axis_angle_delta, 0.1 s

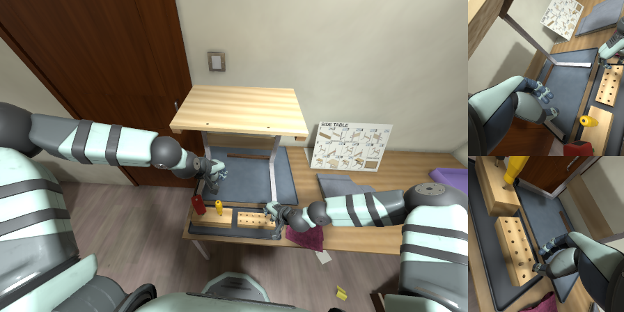R 411 -123 130, -2 1 -100, 87 50 -1, 18, tips 13 24 105, 20 55 106, 5 54 105, -9 34 55. L 440 92 337, -4 -4 -100, -90 44 2, 18, tips 12 -24 105, 20 -55 105, 5 -54 105, -8 -34 56. Base. Head 6 48. Camera 134 7 819, 67 7 -74, 10 -100 0

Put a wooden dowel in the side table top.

right position: -0.1 0.2 -3.0; rotation: -0.28 -0.70 0.66 1.7; thumb: 0.0 0.0 0.0; ring: 0.0 0.0 0.0
left position: 0.1 -0.7 -0.3; rotation: 0.46 -0.60 -0.66 3.8; gripper: 1.8; thumb: 0.0 0.0 0.0; index: 0.0 0.0 0.0; ring: 0.0 -0.1 0.0
base: 0.0 0.0 0.0
